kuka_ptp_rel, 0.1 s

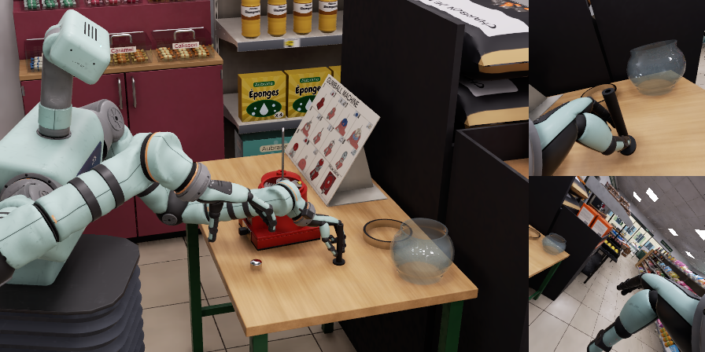R joints 47 105 -8 121 115 -73 58, 469 -308 411, 19 13 -97, 96 16 21, 81, tips 13 -10 103, 18 89 104, 3 90 105. L joints 34 18 1 82 22 -69 80, 653 284 35, 37 -34 -87, -74 -68 -5, 4, tips 13 -27 105, 13 -50 106, 5 -36 62. Torso joints 206. Base. Camera 590 -1439 1037, -7 90 -42, 100 7 0

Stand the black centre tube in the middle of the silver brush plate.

L: GRIP(0.4)
L: SET_thumb({thumb_x 0.0, thumb_y -2.1, thumb_z -1.0})
L: SET_index({index_x 0.0, index_y 2.1, index_z -1.5})
